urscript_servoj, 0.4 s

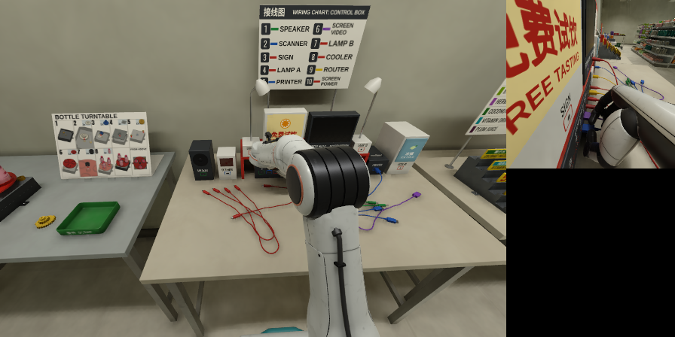R joints -9 27 95 -77 68 133, 747 -73 38, 52 -11 -85, -16 -99 2, 1, tips 19 50 154, 27 81 158, 9 64 89, -15 62 79, -32 60 72. Torso joints 341. Base. Head -3 37. Camera 27 152 622, 80 -4 -60, -5 -100 0
servoj([-0.1557, 0.4705, 1.6575, -1.3367, 1.1911, 2.3158])
rq_move(253)
set_thumb([0.019, 0.050, 0.154])
set_index([0.027, 0.081, 0.158])
set_middle([0.009, 0.064, 0.089])
set_ring([-0.015, 0.062, 0.079])
set_little([-0.032, 0.060, 0.072])
set_torso([0.341])
set_base([0.000, 0.000, 0.0000])
set_head([-0.0513, 0.6441])

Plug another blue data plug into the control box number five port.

servoj([-0.1517, 0.4914, 1.6286, -1.3335, 1.1862, 2.3048])
rq_move(255)
set_thumb([0.027, 0.072, 0.143])
set_index([0.031, 0.057, 0.142])
set_middle([0.009, 0.064, 0.088])
set_little([-0.031, 0.060, 0.071])
set_base([0.000, 0.000, 0.0001])
